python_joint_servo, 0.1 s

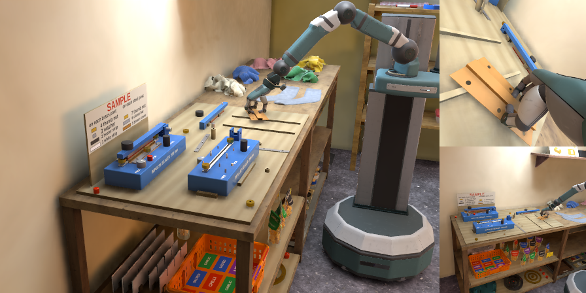R joints 66 54 84 5 -1, 350 -608 16, -1 0 -100, 42 -91 0, 9, tips 18 28 107, 18 60 108, 6 43 69. Torso joints 642. Base. Camera 2407 -93 701, -88 -29 -37, -32 95 1
arm.servo_j([1.147, 0.945, 1.470, 0.083, -0.017])
arm.gripper.move(0.009)
arm.move_thumb(0.018, 0.028, 0.107)
arm.move_index(0.018, 0.060, 0.108)
arm.move_middle(0.006, 0.043, 0.069)
torso.move(0.642)
base.move(0.000, 0.000, 0.000)

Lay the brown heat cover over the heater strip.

arm.servo_j([1.148, 0.945, 1.467, 0.089, -0.017])
arm.gripper.move(0.000)
arm.move_thumb(0.018, 0.032, 0.105)
arm.move_index(0.020, 0.053, 0.105)
arm.move_middle(0.006, 0.043, 0.066)
base.move(0.000, 0.000, 0.001)
